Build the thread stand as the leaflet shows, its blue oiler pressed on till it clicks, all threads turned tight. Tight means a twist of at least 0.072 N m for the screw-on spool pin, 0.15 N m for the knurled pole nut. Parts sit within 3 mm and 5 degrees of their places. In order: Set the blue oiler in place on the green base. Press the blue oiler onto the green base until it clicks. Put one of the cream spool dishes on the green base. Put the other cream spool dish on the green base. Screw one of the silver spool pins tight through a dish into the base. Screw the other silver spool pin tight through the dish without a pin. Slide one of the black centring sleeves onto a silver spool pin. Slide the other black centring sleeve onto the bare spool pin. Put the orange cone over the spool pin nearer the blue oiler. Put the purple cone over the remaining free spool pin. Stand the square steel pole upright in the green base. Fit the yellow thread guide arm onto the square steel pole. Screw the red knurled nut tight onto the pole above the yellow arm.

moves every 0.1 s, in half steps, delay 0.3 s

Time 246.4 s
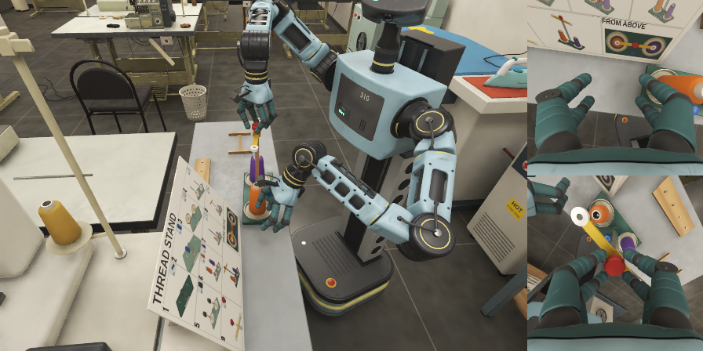C541 R496614436500600500413500549021t519482631i519518631m481518631r481481631e505556512 L503656385456589491479499598061t519539631i519461631m481461631r481539631e587630348

R502500502500362500500e478528497
R502500502500360500500
R502500502500360500500e482528497
R502500502500360500500
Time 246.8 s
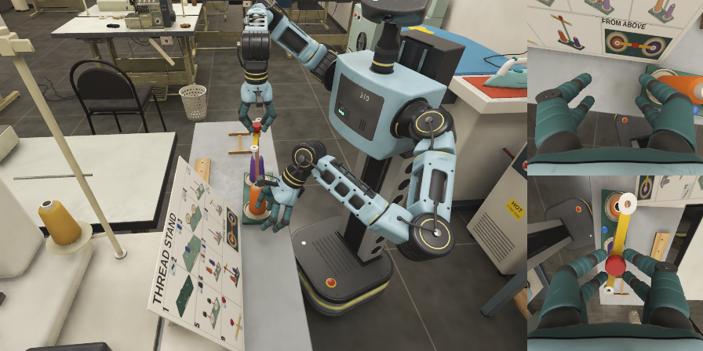C541 R496614436500600500406500467020t519482631i519518631m481518631r481481631e501562512 L503656385456589491479499598061t519539631i519461631m481461631r481539631e587630348

R500498502500362500500e484526496
R500498502500362500500
R502500502500360500500e487524494
R502500502500360500500
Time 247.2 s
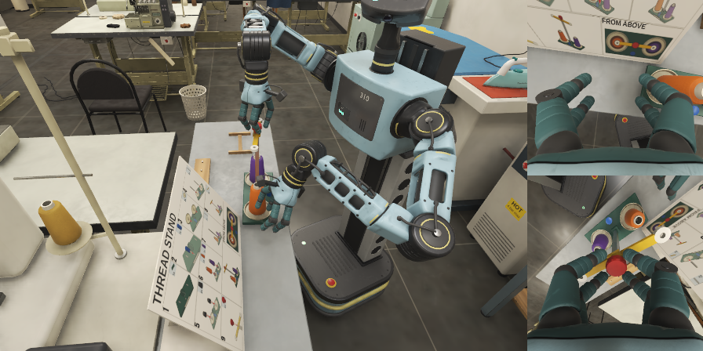C541 R496614436500600500462500407020t519482631i519518631m481518631r481481631e498566512 L503656385456589491479499598061t519539631i519461631m481461631r481539631e587630348

R502500502500360500500
R502498500500360500500e489524494
R502500500500360500500
R502500502500362500500e492518497
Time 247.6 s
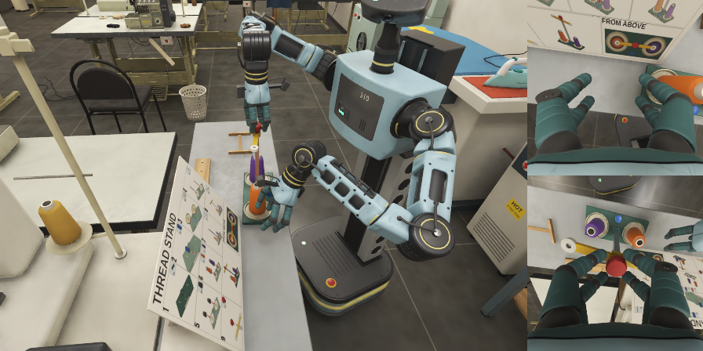C541 R496614436500600500545500411020t519482631i519518631m481518631r481481631e496571511 L503656385456589491479499598061t519539631i519461631m481461631r481539631e587630348

R502500502500362500500
R502500502500360500500
R502498502500360500500e493522495
R502500502498360502500
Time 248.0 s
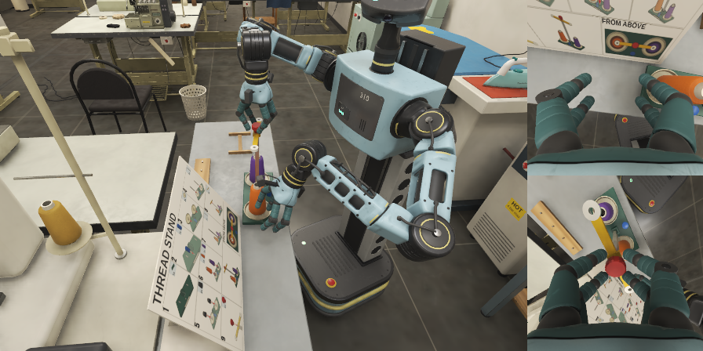C541 R496614436500600500599500485020t519482631i519518631m481518631r481481631e494575510 L503656385456589491479499598061t519539631i519461631m481461631r481539631e587630348

R502500502498362502500
R502498502498362500500t500504500i500495500m500494500r500504500e493520493
R502500502500360500500t500505500
R502500502500366500500i500495500m500494500r500504500e495516493
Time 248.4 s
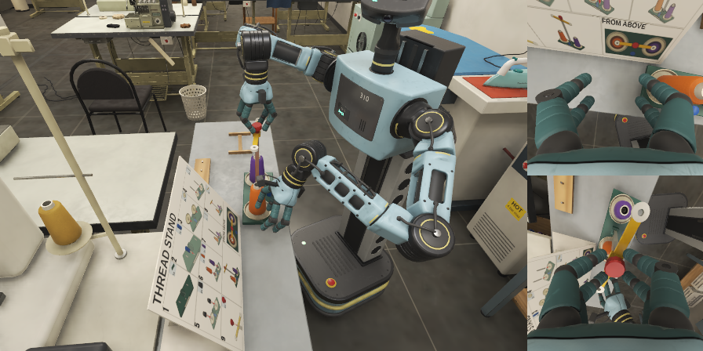C541 R496614436500600499583501556020t519482631i519518631m481518631r481481631e492579510 L503656385456589491479499598061t519539631i519461631m481461631r481539631e587630347

R502500500500402502500t500505500i500495500m500494500r500504500
R502498502500448502500t500505500i500495500m500494500r500504500
Rt500502500i500495500m500499500r500505500
Rt500499500i500495500r500502500
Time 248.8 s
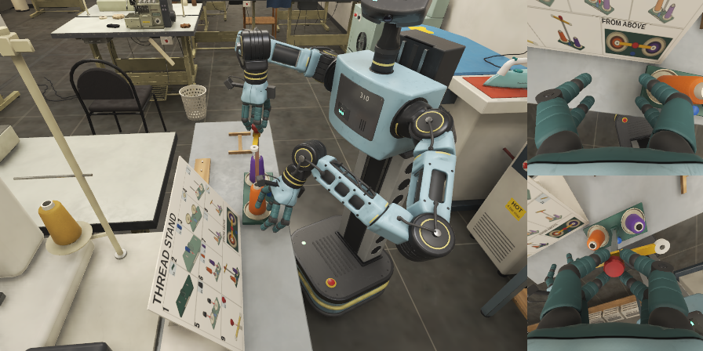C541 R496614436500600500516500599008t519488631i519512631m481511632r481486631e492582509 L503656385456589491479499598061t519539631i519461631m481461631r481539631e587630348

Rt500503499i500497499m500494498r500503499
Rt500507497i500492496m500487495r500508496
R502500500t500512495i500487493m500482492r500514493
Ri500485492m500482491r500516492
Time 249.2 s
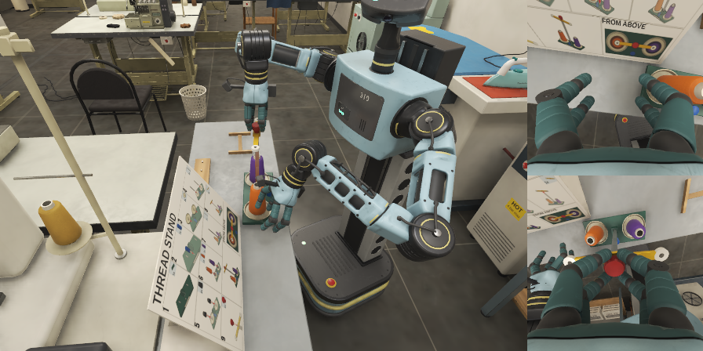C541 R496614436500600500512500599006t519488631i519510632m481511632r481487631e491582509 L503656385456589491479499598061t519539631i519461631m481461631r481539631e587630348

Rr500515493
R502498502500504500500
R502498502500538500500
R502498502500584500500e503488505
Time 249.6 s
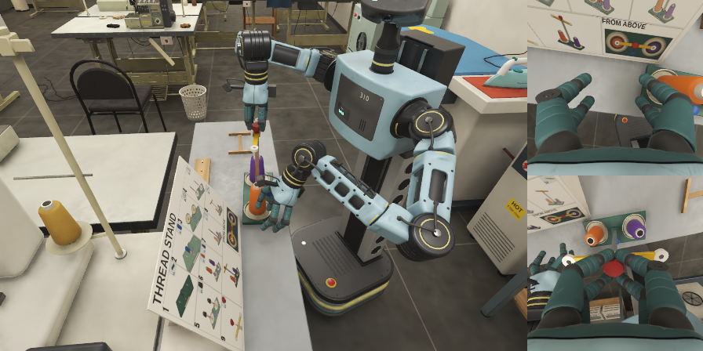C541 R496614435500600500512500599000t519492630i519507630m481507631r481489630e491582509 L503656385456589491479499598061t519539631i519461631m481461631r481539631e587630348

R502498502500620500500
R502498502500634500500e507478505
R502498502500638500500
R502498502500640500500
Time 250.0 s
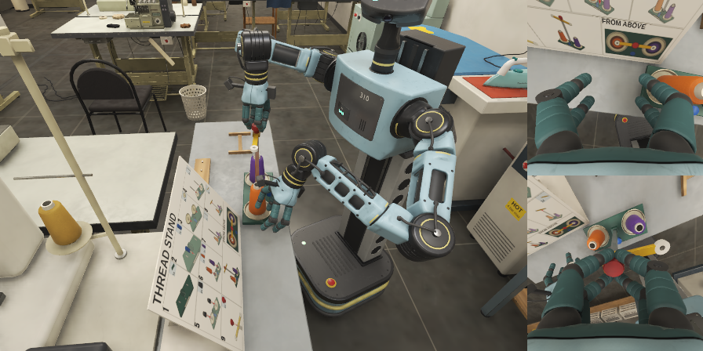C541 R496614435500600500550500587000t520492630i519507630m481506630r481490630e492581509 L503656385456589491479499598061t519539631i519461631m481461631r481539631e587630348

R502498502500640500500e508478503
R502498502500640500500
R502498502500640500500
R502498502500640500500e510478503
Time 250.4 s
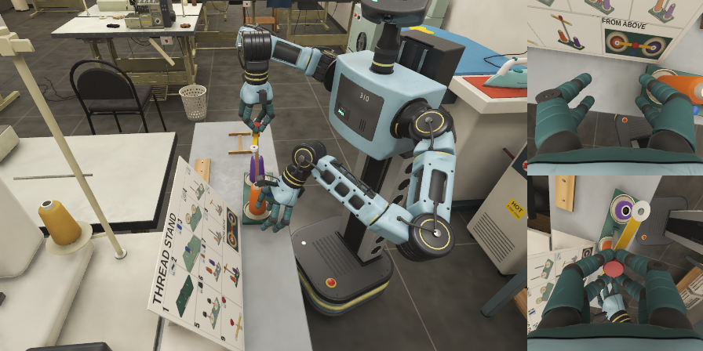C541 R496614435499600500598501520000t520492630i519507630m481506630r481490630e493577510 L503656385456589491479499598061t519539631i519461631m481461631r481539631e587630348

R502498502500640500500
R502498502500640500500e512474502
R502498502500640500500
R502498502500640500500
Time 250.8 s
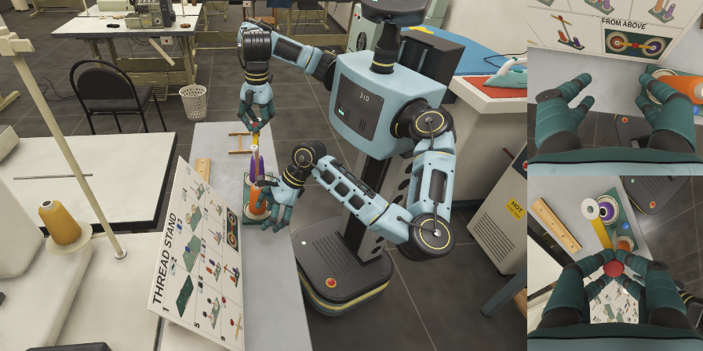C541 R496614436499600501580501440000t520492630i519507630m481506630r481490630e495573511 L503656385456589491479499598061t519539631i519461631m481461631r481539631e587630348

R502498502500640500500e512476502
R502498502500638500500
R502498502500638500500e516472502
R502498502500640500500
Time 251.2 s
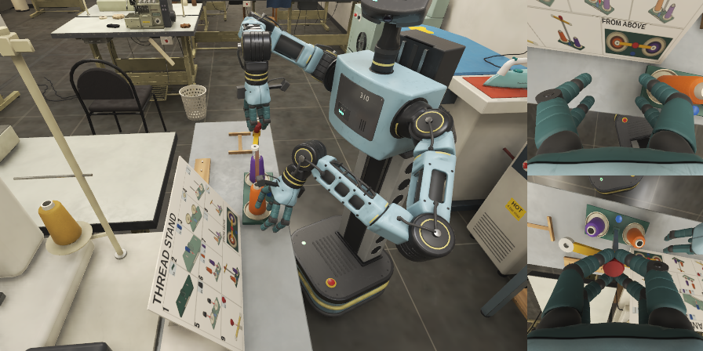C541 R496614436500600501507501400000t520492630i519507630m481506630r481490630e497569511 L503656385456589491479499598061t519539631i519461631m481461631r481539631e587630348

R502498502500640500500e518472503
R502498502500640500500
R502498502500640500500
R502498502500640500500e520472501
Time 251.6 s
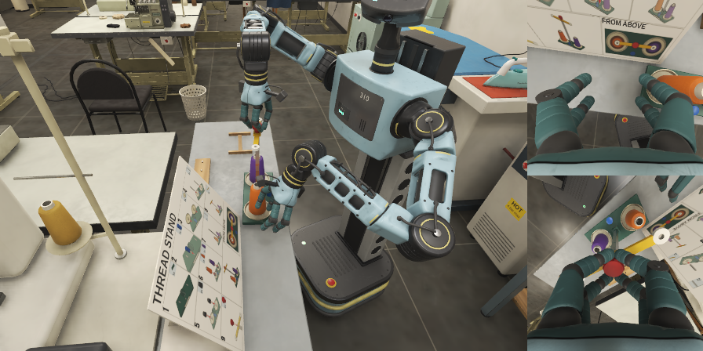C541 R496614435501600501423501436000t520492630i519507630m481506630r481490630e499564511 L503656385456589491479499598061t519539631i519461631m481461631r481539631e587630348

R502498502500640502500
R502498502500640502500e527468498
R502498502500640500500
R502498502500636500500e527470494
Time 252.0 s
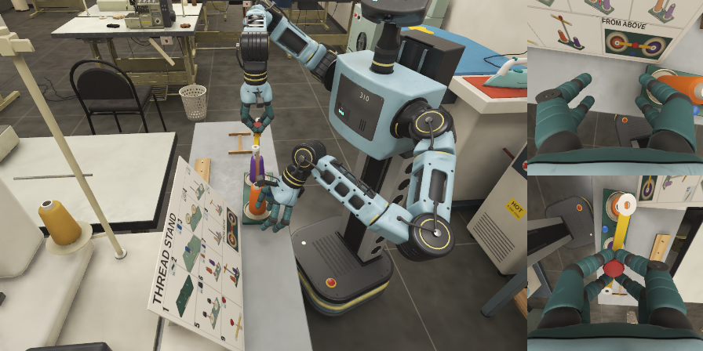C541 R496614436501600500400501506000t520492630i519507630m481506630r481490630e503559512 L503656385456589491479499598061t519539631i519461631m481461631r481539631e587630348

R502498502500600500500
R502498502500556500500
hold
hold
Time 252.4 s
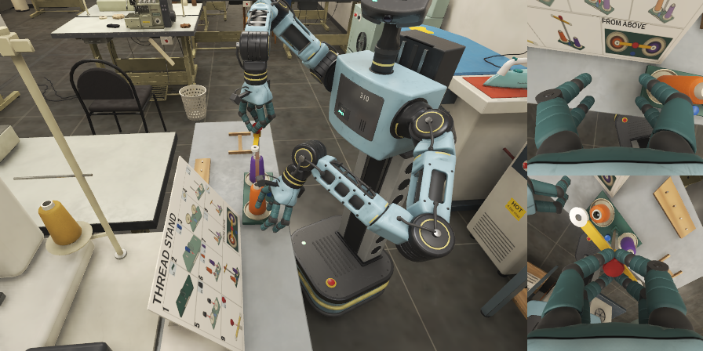C541 R496614436501600500434501575000t520492630i519507630m481506630r481490630e507554511 L503656385456589491479499598061t519539631i519461631m481461631r481539631e587630348

hold
Rm500486493
Rt499505498i500491496m500490495r500510496
Rt499498500i500501499m500501499r500501499
Rt499491501i500509501m500510501r500494501
Rt499490501i500511501m500511501r500492501
Rt499490501i500511501m500512500r500492501
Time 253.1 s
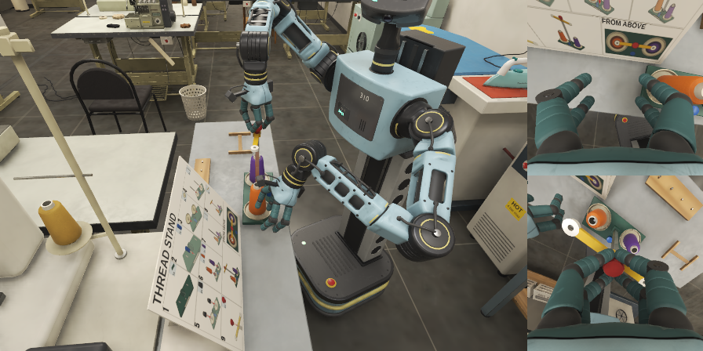C541 R496614436501600499441501580000t520492630i519507630m481506630r481490630e508554511 L503656385456589491479499598061t519539631i519461631m481461631r481539631e587630348

Rt499493501i500506501m500506500r500494501
Ri500502500m500502500r500496500
R502500502500496500500r500498500
R502500502500462500500t500503499i500494498m500494498r500506498
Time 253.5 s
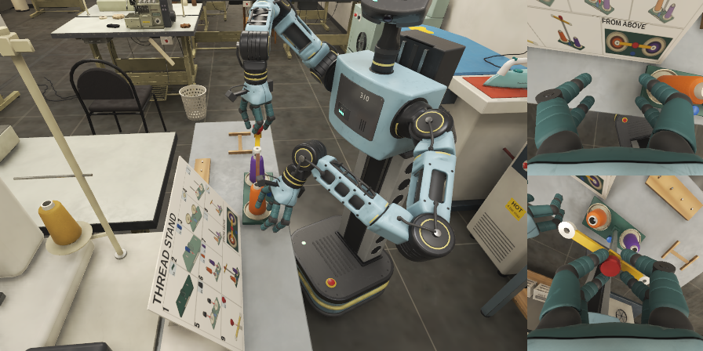C541 R496614436501600499441501580020t519482631i519518631m481518631r481482631e508554511 L503656385456589491479499598061t519539631i519461631m481461631r481539631e587630348

R502500500500416500500t500508497i500489496m500489496r500513496e482518499
R502500500500380502500t500512496i500483494m500484494r500519493
R502500502500366502500t500499501i500503501m500504501r500498501
R502498502500362500500i500508503m500508503r500492503e476530501
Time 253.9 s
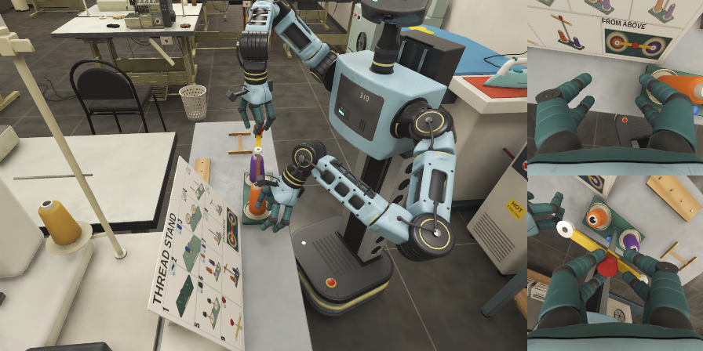C541 R496614436501600500431501572019t519481631i519517630m481516630r481482631e506555512 L503656385456589491479499598061t519539631i519461631m481461631r481539631e587630348

R502498502500360500500t500493503i500510504m500511504r500490504
R502498502500360500500i500506502m500506502r500494502
R502500502500360500500t500499500i500502500m500502500r500498500e480530497
R502500502500360500500r500501500
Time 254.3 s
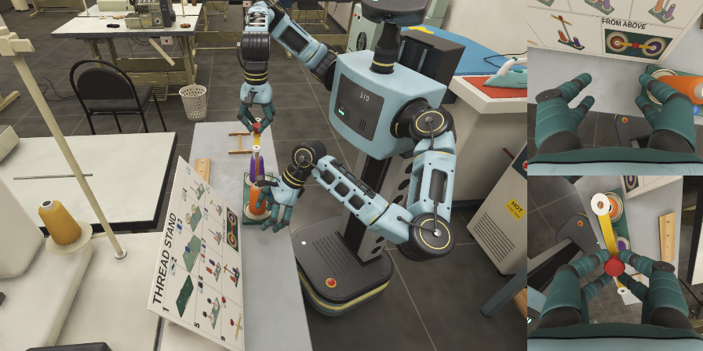C541 R496614436500600500400500501016t519483631i519516630m481515630r481484630e502560512 L503656385456589491479499598061t519539631i519461631m481461631r481539631e587629348

R502500502500360500500i500499500m500499500e484526496
R502500502500362500500i500499500r500501500
R502500502500362500500e486524496
R502498502500362500500
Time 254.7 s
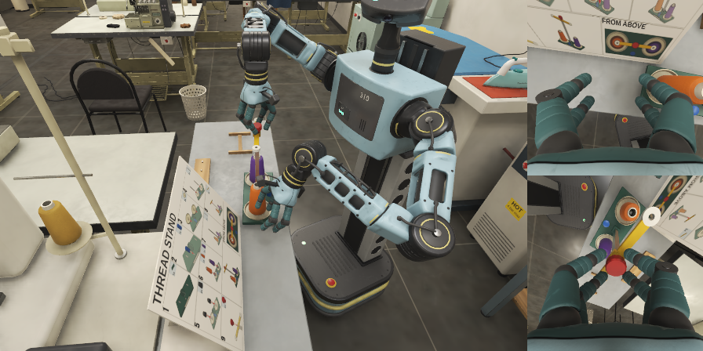C541 R496614436500600501434500425021t519481631i519519631m481518631r481481631e499566512 L503656385456589491479499598061t519539631i519461631m481461631r481539631e587630348

R502498502500360500500
R502500502500360500500e489524494
R502500502500360500500
R502500500500360500500
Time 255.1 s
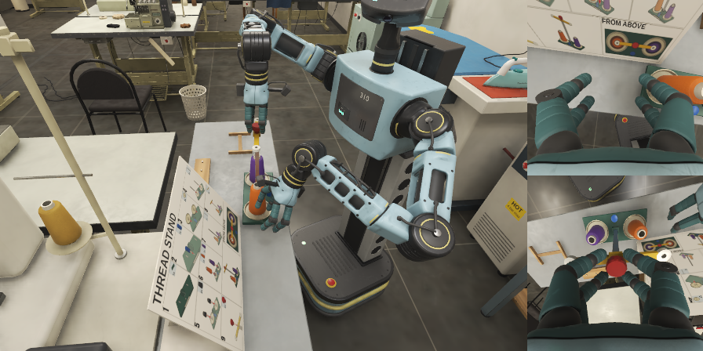C541 R496614436500600501512501401021t519482631i519518631m481518631r481482631e496570511 L503656385456589491479499598061t519539631i519461631m481461631r481539631e587630348

R502500500500360500500e491522495
R502500502500362500500
R502498502500362500500
R502498502500360500500e493520495
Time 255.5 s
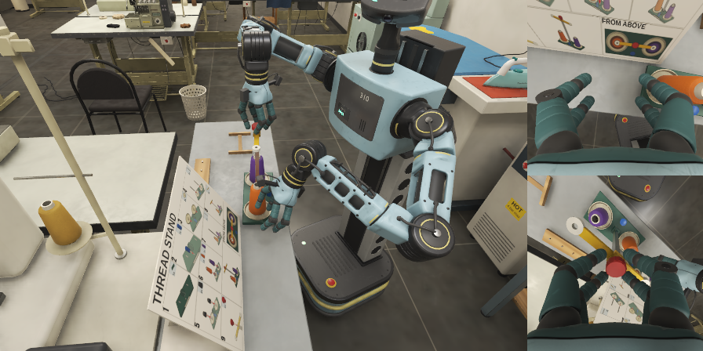C541 R496614436500600500583501444021t519482631i519518631m481518631r481482631e494575510 L503656385456589491479499598061t519539631i519461631m481461631r481539631e587630348

R502500502500360500500
R502500502500360502500
R502500502498360502500t500503500i500496500m500496500r500504500e493520495
R502500502498360500500t500505500i500494500m500495500r500506500
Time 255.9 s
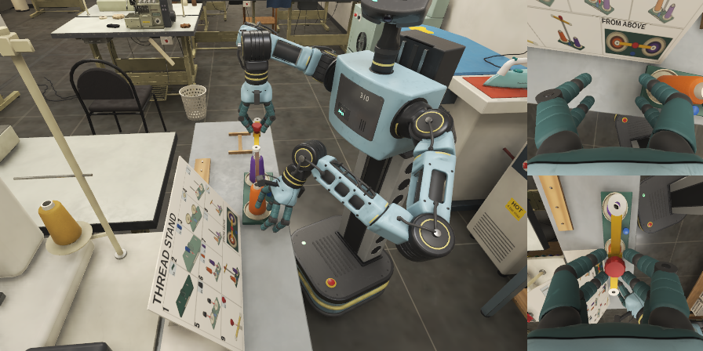C541 R496614436500600500597500525021t519482631i519518631m481518631r481482631e493578510 L503656385456589491479499598061t519539631i519461631m481461631r481539631e587630348

R502500502500364500500m500495500e495516493
R502498500500400500500t500505500i500494500m500495500r500506500
R502498502500444500500t500505500i500494500m500495500r500506500
Rt500505500i500494500m500495500r500506500
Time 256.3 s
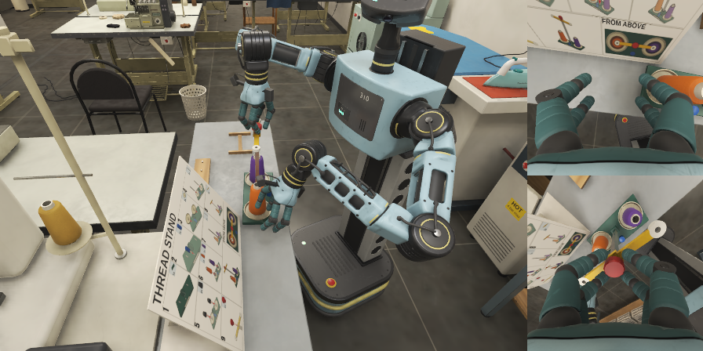C541 R496614436500600499545500589014t519485631i519515631m481515631r481485631e492582509 L503656385456589491479499598061t519539631i519461631m481461631r481539631e587630348

R502500502t500505500i500500499m500494500r500501499
Rt500506500m500494500r500500499
Rt500506500m500494499
Rt499505498i500490497m500492496r500510497
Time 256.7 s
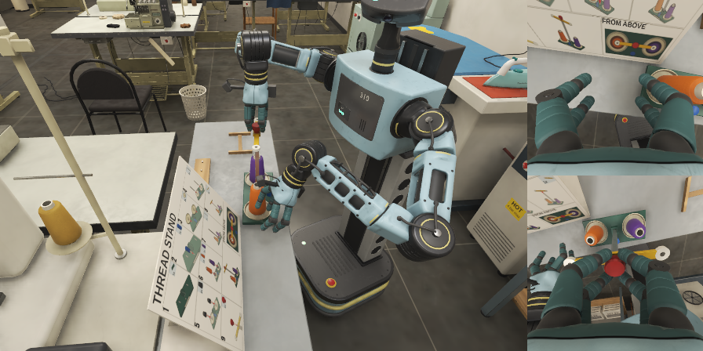C541 R496614436500600500512500599006t519489631i519511632m481511632r481489632e491582509 L503656385456589491479499598061t519539631i519461631m481461631r481539631e587630348

Rt499509495i500482494m500485492r500517493
Rt499512492i500477489m500479488r500523489
R502500502500512500500i500479490
R502498502500552500500t499512494i500479490
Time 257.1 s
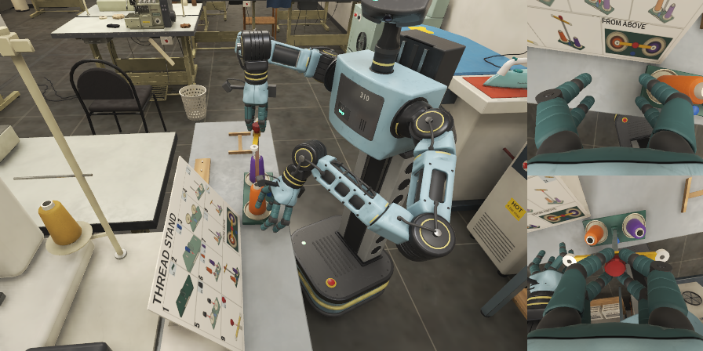C541 R496614436500600500512500599002t519492632i519510631m481508632r481491631e491582509 L503656385456589491479499598061t519539631i519461631m481461631r481539631e587630348

R502498502500594500500i500480490e505482505
R502498502500624500500
R502498502500634500500
R502498502500636500500
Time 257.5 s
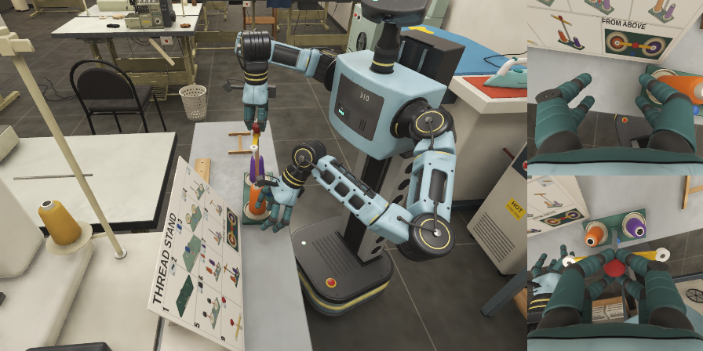C541 R496614436500600500529500596000t519493630i519508631m481507631r481493631e492582509 L503656385456589491479499598061t519539631i519461631m481461631r481539631e587630348

R502498502502638500500e508480503
R502498502502638500500
R502498502500638500500
R502498502500638500500e508478503
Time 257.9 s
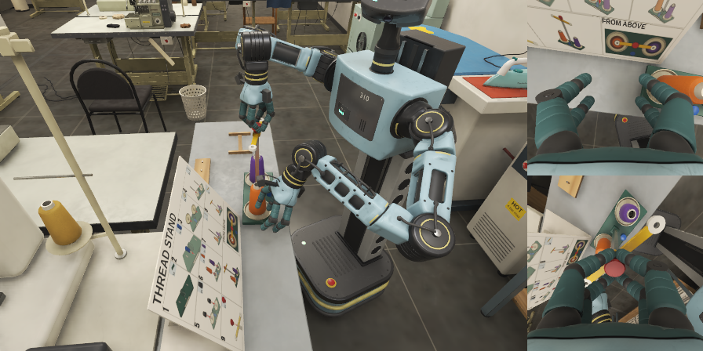C541 R496614436500600500589500546000t519493630i519508631m481507631r481493631e493578510 L503656385456589491479499598061t519539631i519461631m481461631r481539631e587630348

R502498502500638500500
R502498502500638500500
R502498502500638500500e510478501
R502498502500638500500
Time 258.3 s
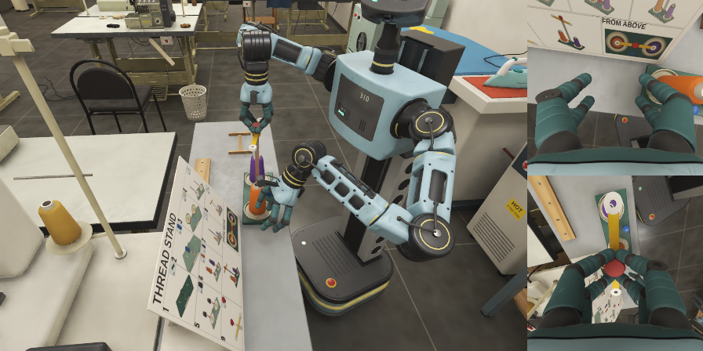C541 R496614435500600500593500464000t519493630i519508631m481507631r481493631e494574511 L503656385456589491479499598061t519539631i519461631m481461631r481539631e587630348

R502498502500638500500e514474502
R502498502500638500500
R502498502500636500500e514474500
R502498502500636500500
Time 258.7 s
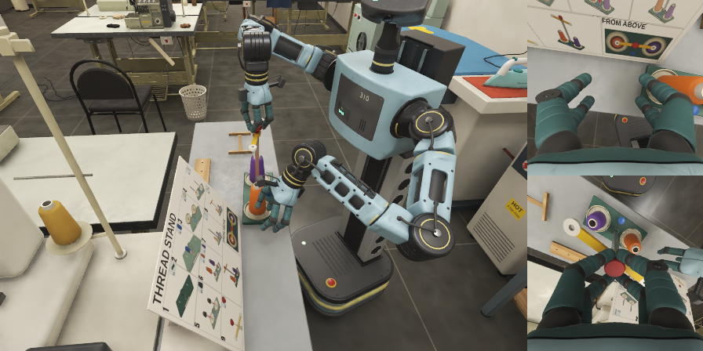C541 R496614435500600500536500407000t519493630i519508631m481507631r481493631e496571511 L503656385456589491479499598061t519539631i519461631m481461631r481539631e587630348

R502498502500638498500e514474500
R502498502500638500500
R502498502500638500500e518472501
R502498502500638500500
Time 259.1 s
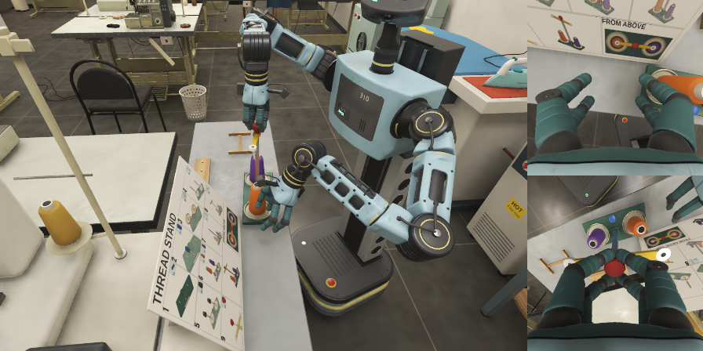C541 R496614435500600501455500411000t519493630i519508631m481507631r481493631e498566512 L503656385456589491479499598061t519539631i519461631m481461631r481539631e587630348

R502498502500638500500e520472501
R502498502500638500500
R502498502500634500500e522470499
R502498502500622500500
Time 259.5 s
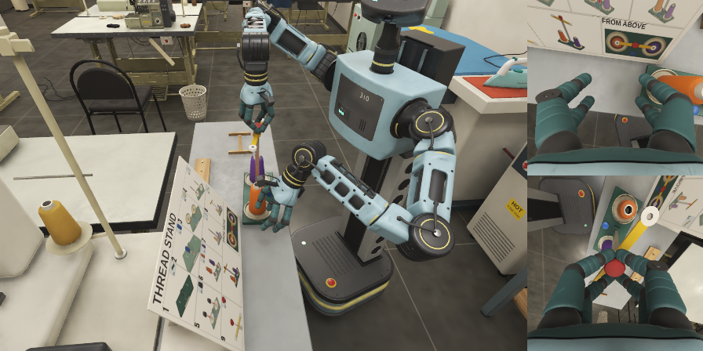C541 R496614435501600500403501474000t519493630i519508631m481507631r481493631e502561512 L503656385456589491479499598061t519539631i519461631m481461631r481539631e587630348

R502498502500608500500
R502498502500590500500
R502498502500572500500e517482496
R502498502500544500500
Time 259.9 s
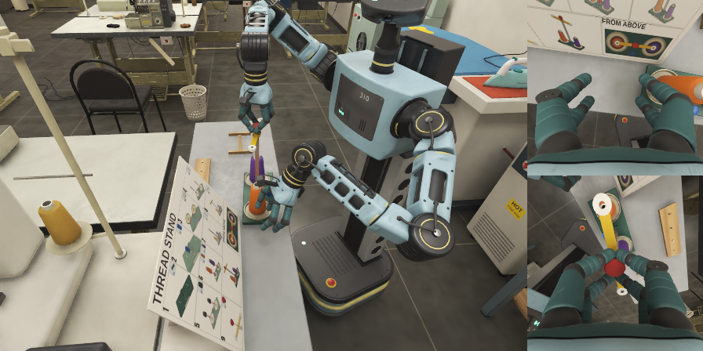C541 R496614435501600500413501550000t519493630i519508631m481507631r481493631e505557512 L503656385456589491479499598061t519539631i519461631m481461631r481539631e587630348

hold
R502498502500506500500
hold
hold
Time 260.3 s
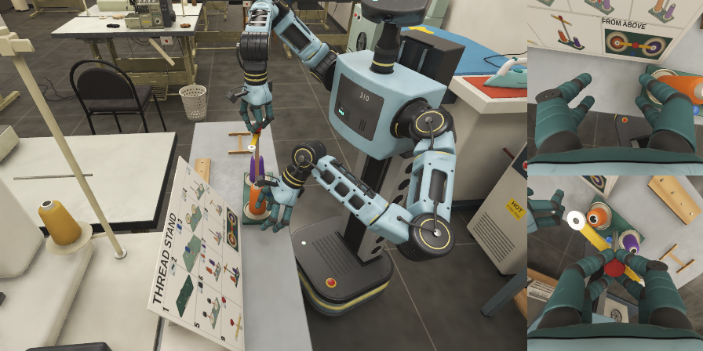C541 R496614435501600500439501579000t519493630i519507631m481507631r481493631e507554511 L503656385456589491479499598061t519539631i519461631m481461631r481539631e587630348

R502498502500514500500
R502498502500526500500
R502498502500534500500
R502498502500538500500
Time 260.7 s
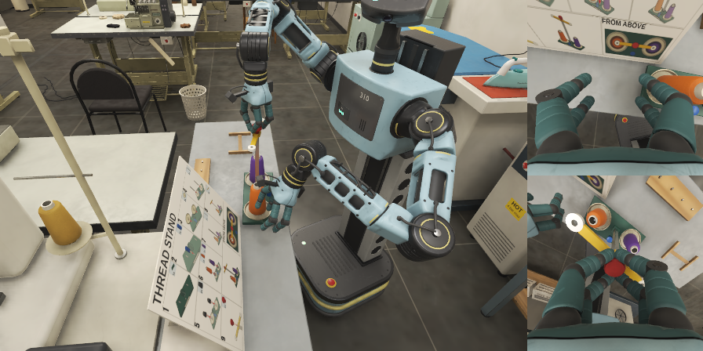C541 R496614435501600500440501580000t519493630i519507631m481507631r481493631e507554511 L503656385456589491479499598061t519539631i519461631m481461631r481539631e587630348

R502498502500538500500
R502498502500536500500
R502498502500526502500
hold
